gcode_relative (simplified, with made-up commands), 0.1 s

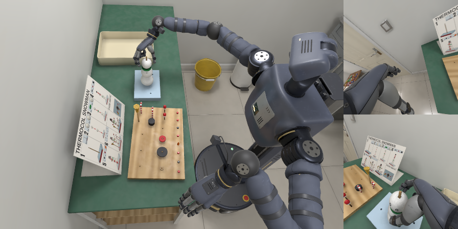R 593 -450 201, -12 48 -87, 97 25 1, 76, tips 15 1 124, 24 92 125, 7 92 125, -10 41 65, -22 40 58. L 462 315 349, 0 0 -100, -92 -38 0, 96, tips 15 12 123, 21 -106 124, 4 -106 125, -13 -107 122, -28 -104 102. Base. Camera 619 469 1090, -12 -53 -84, -99 11 7

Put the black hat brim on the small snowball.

T1 G91 G1 X1.4 Y-3.7 Z8.5 A0.0 B0.0 C0.0 S75.3
T1 M100 (thumb) 0.1 1.4 0.0
T1 M100 (index) 0.1 -1.4 0.0
T1 M100 (middle) 0.0 -1.1 0.0
